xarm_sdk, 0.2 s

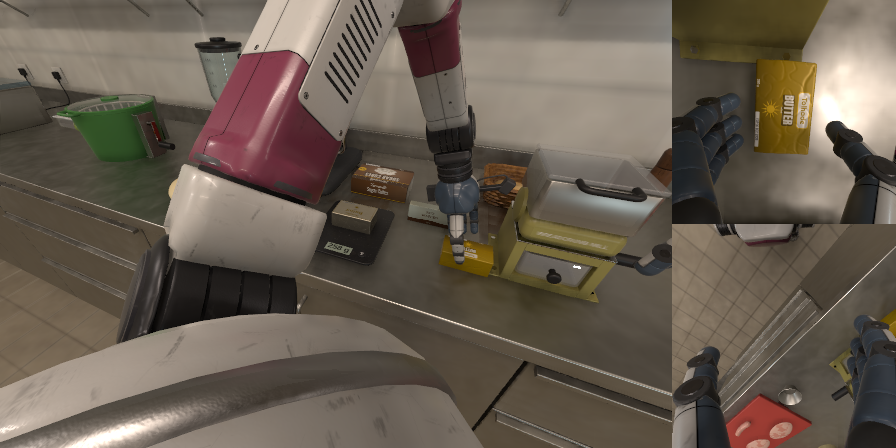R 455 69 267, 0 0 -100, 0 100 0, 126, tips 0 -75 145, 23 74 147, 0 74 147, -23 74 147. L 527 405 56, 22 -22 -95, -71 -70 0, 83, tips 0 52 145, 23 -49 146, 0 -49 146, -23 -49 146. Camera 114 81 434, 30 75 -59, 93 -37 0
right.set_servo_cartesian([455.4, 68.5, 267.1, -180.0, 0.0, -180.0])
right.set_gripper_position(850)
right.move_thumb(0.0, -75.3, 145.1)
right.move_index(23.0, 73.6, 146.7)
right.move_middle(0.0, 73.6, 146.7)
right.move_ring(-23.0, 73.6, 146.7)
left.set_servo_cartesian([527.1, 405.1, 56.0, 179.9, -18.1, -45.5])
left.set_gripper_position(562)
left.move_thumb(0.0, 51.7, 145.0)
left.move_index(23.0, -49.4, 146.5)
left.move_middle(0.0, -49.4, 146.5)
left.move_ring(-23.0, -49.4, 146.5)

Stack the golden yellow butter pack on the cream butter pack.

right.set_servo_cartesian([455.1, 68.4, 267.4, -180.0, 0.0, -180.0])
left.set_servo_cartesian([532.9, 400.7, 36.0, 179.9, -18.1, -45.0])
left.set_gripper_position(488)
left.move_thumb(0.0, 44.7, 145.0)
left.move_index(23.0, -44.4, 146.5)
left.move_middle(0.0, -44.4, 146.5)
left.move_ring(-23.0, -44.4, 146.5)
